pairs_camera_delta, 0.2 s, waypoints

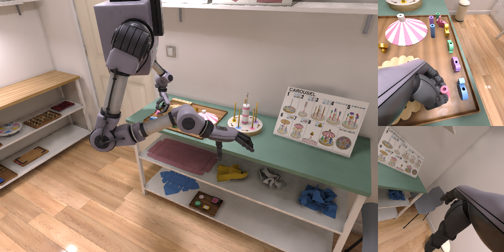R 168 96 940, 40 84 38, 92 -39 -9, 96, tips 15 -12 123, 26 105 124, 5 106 125, -16 106 122, -40 102 103. L -210 -103 1776, -54 82 16, -83 -56 5, 11, tips 14 -30 124, 22 -60 126, 5 -54 125, -11 -41 61, -27 -39 55. Base. Camera 885, -4 -85 -52

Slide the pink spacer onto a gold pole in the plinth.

R: position x=+0 y=+0 z=+0 thumb thumb_x=+0 thumb_y=+0 thumb_z=+0 index index_x=+0 index_y=+0 index_z=+0 middle middle_x=+0 middle_y=+0 middle_z=+0 ring ring_x=+0 ring_y=+0 ring_z=+0 | L: position x=-15 y=-17 z=+17 rotation rx=+9.1 ry=-10.5 rz=+3.7 grip=-11 thumb thumb_x=+1 thumb_y=-5 thumb_z=-1 index index_x=+0 index_y=+5 index_z=-1 middle middle_x=+0 middle_y=+1 middle_z=+0 ring ring_x=+0 ring_y=+0 ring_z=-1 little little_x=+0 little_y=+0 little_z=+0 | base forward=+0 left=+0 turn_left=+0.0
